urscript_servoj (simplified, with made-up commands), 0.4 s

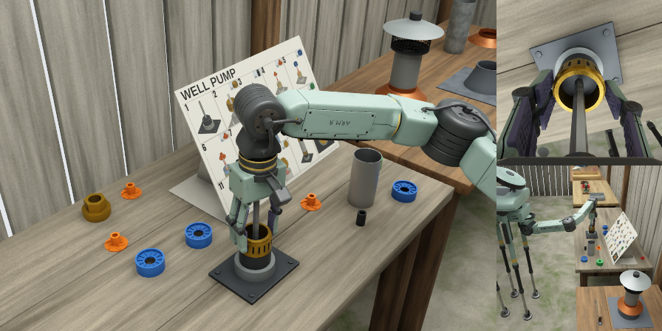R joints 14 101 -80 80 -81 102 -103, 739 261 96, 0 0 -100, -16 -99 0, 59. Torso joints 572. Base. Camera 184 761 740, 63 -54 -56, -65 -76 2
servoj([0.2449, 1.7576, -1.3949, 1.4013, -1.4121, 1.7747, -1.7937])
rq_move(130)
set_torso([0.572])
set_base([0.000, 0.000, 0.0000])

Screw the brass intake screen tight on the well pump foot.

servoj([0.2501, 1.7855, -1.4274, 1.4014, -1.3787, 1.7462, -1.1210])
rq_move(151)
